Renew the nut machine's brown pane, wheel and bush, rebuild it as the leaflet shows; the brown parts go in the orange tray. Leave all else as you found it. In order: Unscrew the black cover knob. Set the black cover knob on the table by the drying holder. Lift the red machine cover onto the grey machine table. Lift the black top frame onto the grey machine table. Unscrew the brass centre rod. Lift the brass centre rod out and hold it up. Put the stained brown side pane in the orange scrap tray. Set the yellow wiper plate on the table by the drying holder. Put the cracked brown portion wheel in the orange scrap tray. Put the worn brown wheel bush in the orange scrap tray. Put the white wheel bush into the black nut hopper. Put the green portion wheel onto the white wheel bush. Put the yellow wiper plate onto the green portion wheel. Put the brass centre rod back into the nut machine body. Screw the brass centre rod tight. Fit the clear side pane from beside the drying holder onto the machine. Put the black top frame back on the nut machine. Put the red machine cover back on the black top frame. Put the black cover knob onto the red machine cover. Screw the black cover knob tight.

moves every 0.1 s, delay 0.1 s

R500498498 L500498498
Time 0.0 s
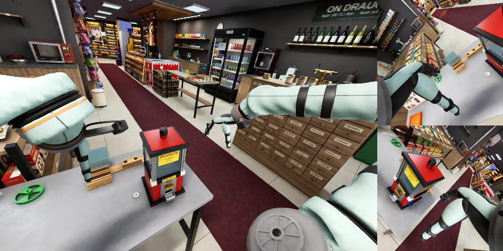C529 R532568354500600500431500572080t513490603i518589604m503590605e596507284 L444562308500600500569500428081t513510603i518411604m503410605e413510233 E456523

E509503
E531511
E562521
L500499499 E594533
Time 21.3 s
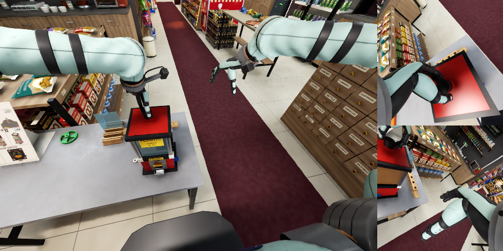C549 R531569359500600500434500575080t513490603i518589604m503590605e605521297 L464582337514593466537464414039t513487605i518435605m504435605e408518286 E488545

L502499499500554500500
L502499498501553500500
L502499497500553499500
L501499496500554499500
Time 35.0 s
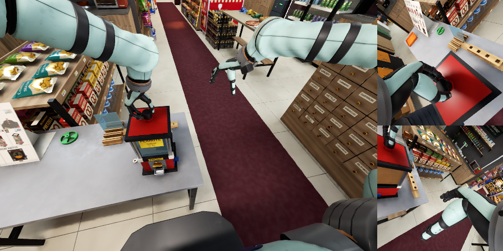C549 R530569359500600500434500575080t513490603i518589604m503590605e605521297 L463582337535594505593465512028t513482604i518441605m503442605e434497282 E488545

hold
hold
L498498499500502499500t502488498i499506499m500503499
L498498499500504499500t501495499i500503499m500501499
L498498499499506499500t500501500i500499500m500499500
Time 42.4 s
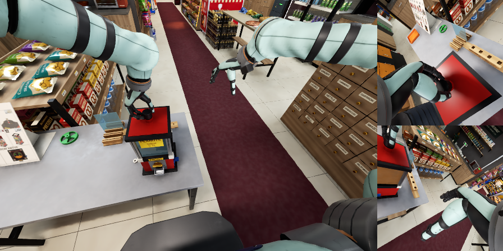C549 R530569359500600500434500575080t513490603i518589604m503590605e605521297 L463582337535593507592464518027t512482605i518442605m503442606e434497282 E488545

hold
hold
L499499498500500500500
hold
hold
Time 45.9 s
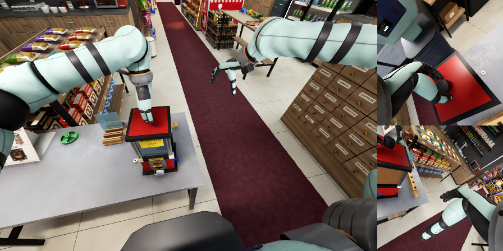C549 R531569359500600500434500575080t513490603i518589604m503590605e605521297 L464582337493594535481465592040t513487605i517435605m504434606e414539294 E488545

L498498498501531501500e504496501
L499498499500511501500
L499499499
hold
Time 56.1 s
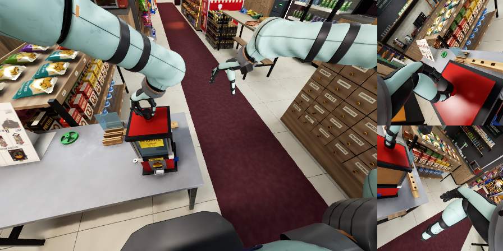C549 R530569359500600500434500575080t513490603i518589604m503590605e605521298 L463582337500600501599500484023t512480604i518444605m503445605e447498284 E488545

L498497499499500500500
L498496499
L498495499
L499494499
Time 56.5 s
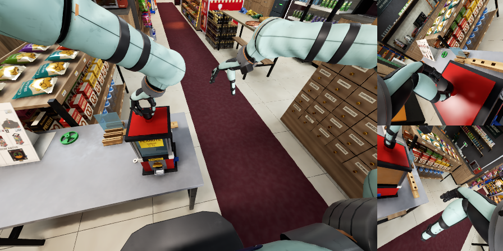C549 R530569359500600500434500575080t513490603i518589604m503590605e605521298 L463581337500600500599500485023t512480604i518443605m503445605e446498283 E488545

L499493499
L498494498
hold
Lt502487497i499508498m500501500
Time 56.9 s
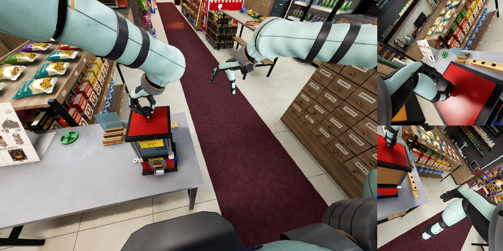C549 R530569359500600500434500575080t513490603i518589604m503590605e605521298 L463579337500600500599500485023t513480604i518443605m503445605e446497283 E488545

Lt502489498i499506498
hold
L500498499t501490498i500507498m501502499
L500497499
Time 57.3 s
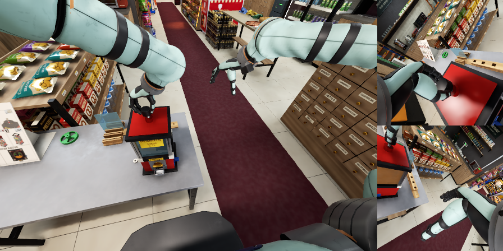C549 R531569359500600500434500575080t513490603i518589604m503590605e605521298 L463579337500600500599500484023t513479604i517442605m503444605e447497283 E488545

L499492498500504500500
L497487496500510500500
L490484488500515500500
L481484478500518500500t500490497i500508498
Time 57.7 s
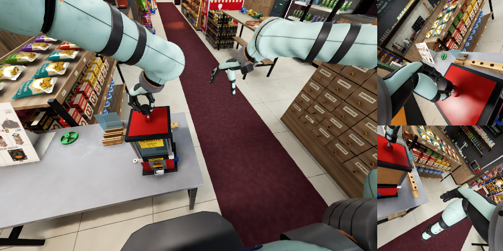C549 R531569359500600500434500575080t513490603i518589604m503590605e605521297 L463576337500600500597500477024t513479604i518442605m504444605e444495281 E488545

L470492466500519500500t500488497i500509498m500503499
L462501457500518500500t501486496i499510497
L457505456500518500500i499511497m500504498e442494473
L453506461499518500500
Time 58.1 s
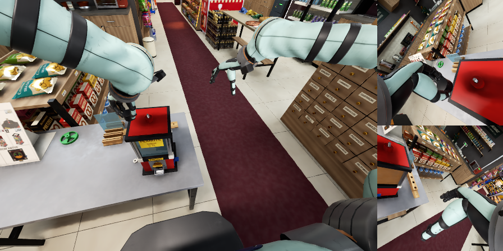C549 R531569359500600500434500575080t513490603i518589604m503590605e605521298 L451573323500600501587500451023t513479604i518442605m504444605e426486271 E488545

L448505478499519500500t501486496
L444504497499520500500
L447509515499520500500e435543475
L454516527500520500500
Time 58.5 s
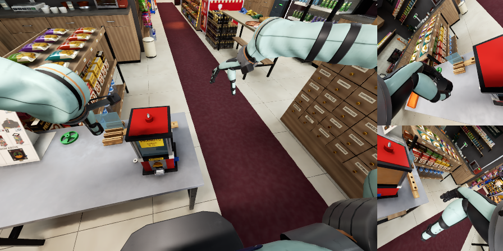C549 R531569359500600500434500575080t513490603i518589604m503590605e605521298 L429576314501600500568499427023t513479604i518442605m504444605e396492256 E488545

L469530532501520501500
L487543532501519501500
L501549530501518500500
L507552528501518500500
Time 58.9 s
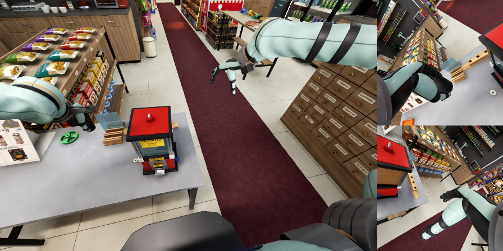C549 R531569359500600500434500575080t513490603i518589604m503590605e606521298 L416589328500600499543499410023t513479604i518442605m504444605e383509257 E488545

L508552527501518500500
L508553527501517499500e509536531
Re499500501 L508553528501517499500e513538531
L508553528501517499500e515542529
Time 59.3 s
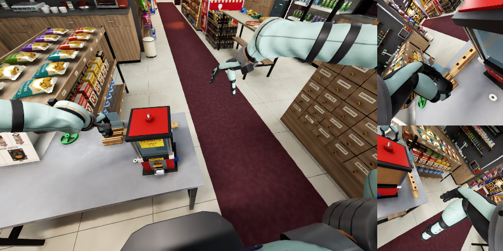C549 R531569359500600500434500575080t513490603i518589604m503590605e605521298 L418613340500600499517499401023t513479604i518442605m504444605e385524270 E488545

L509553528501517499500e519544528
L509552527501517499500e525542527
L508550523502515499500e529541525
L508547519502513499500e532540522
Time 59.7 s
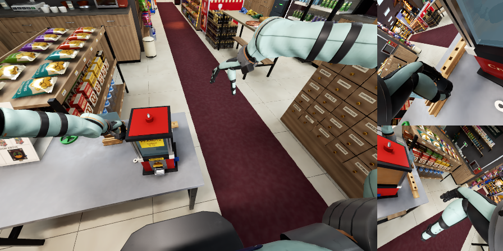C549 R531569359500600500434500575080t513490603i518589604m503590605e606521297 L421637352500600498490498400023t513479604i518442605m504444605e393541282 E488545

L506537511e524536514
L504524505501502500500e513527505
L503512501e507516502
hold
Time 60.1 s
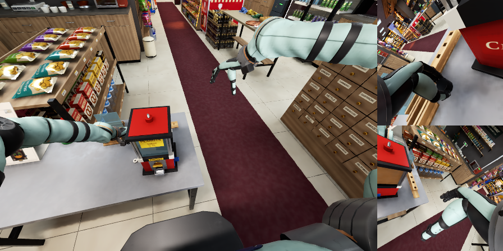C549 R531569359500600500434500575080t513490603i518589604m503590605e605520297 L422653358500600499478499402023t513479604i518442605m504444605e403555288 E488545

hold
hold
hold
hold
hold
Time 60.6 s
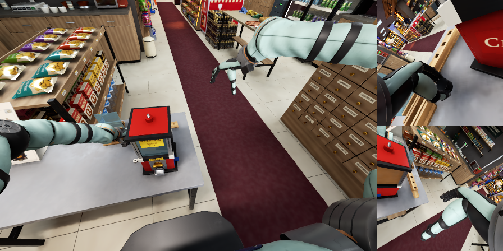C549 R531569359500600500434500575080t513490603i518589604m503590605e605521297 L423654358500600500478500402023t513479604i518442605m504444605e403556288 E488545

L501498499
hold
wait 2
L499505497
L498512497
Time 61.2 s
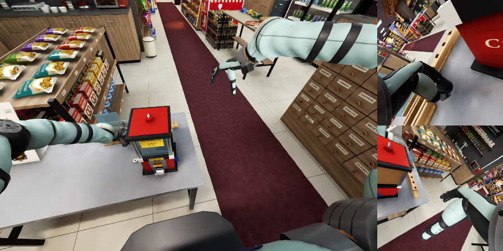C549 R531569359500600500434500575080t513490603i518589604m503590605e606521297 L423654358500600500478500402023t513479604i518442605m504444605e403556288 E488545

L499512497
L500508498501500500500
L500504498
Lm500503499
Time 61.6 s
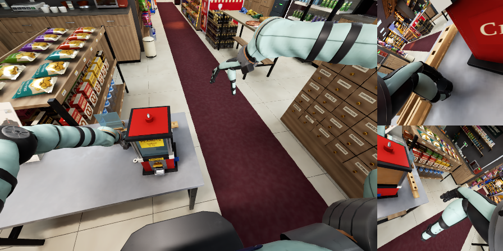C549 R531569359500600500434500575080t513490603i518589604m503590605e606521297 L423660358500600500478500402023t513479604i518442605m504444605e404561287 E488545

hold
hold
Lt500493499i500506499m500501500
Lt500501500i500501500m501500500
